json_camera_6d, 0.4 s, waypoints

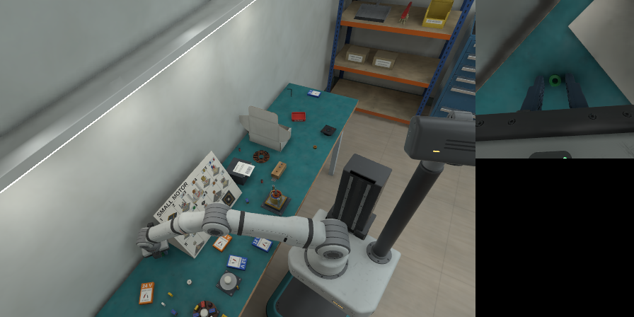R -360 450 1351, 6 56 83, 94 -32 15, 30. Base. Camera 1273, -11 -66 -74
{"arm": {"position": [-0.360, 0.450, 1.351], "rotation": [-0.342, -0.765, 0.545, 0.938, -0.315, 0.146], "gripper": 0.030}, "base": [0.000, 0.000, 0.000]}

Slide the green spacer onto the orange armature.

{"arm": {"position": [-0.360, 0.450, 1.351], "rotation": [-0.341, -0.766, 0.545, 0.938, -0.314, 0.146], "gripper": 0.007}, "base": [0.000, 0.000, 0.000]}
